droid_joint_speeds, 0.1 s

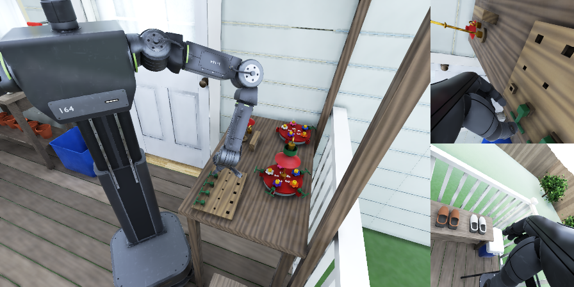R joints 142 98 -115 125 88 -81 19, 402 -379 505, 0 0 -100, 99 17 0, 81, tips 13 -10 103, 18 89 104, 3 90 105, -11 90 102, -24 88 86. L joints 43 72 -108 102 78 -69 159, 146 379 63, -28 -42 -86, 70 -71 12, 17, tips 13 -19 105, 13 -60 106, 5 -36 62, -8 -33 56, -18 -33 50. Torso joints 934. Base. Camera 783 77 774, -71 33 -62, 43 90 0

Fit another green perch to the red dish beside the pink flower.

[0.00, 0.00, 0.00, 0.00, 0.00, 0.00, 0.00, 0.00, 0.000, 0.000, 0.000, 0.000, 0.000, 0.000, 0.000, 0.000, 0.000, 0.000, 0.000, 0.000, 0.000, 0.000, 0.000, -0.06, -0.11, -0.01, -0.17, 0.02, 0.08, -0.04, 0.79, 0.000, 0.000, 0.000, 0.000, 0.000, 0.000, 0.000, 0.000, 0.000, 0.000, 0.000, 0.000, 0.000, 0.000, 0.000, -0.001, 0.000, 0.000, 0.00]
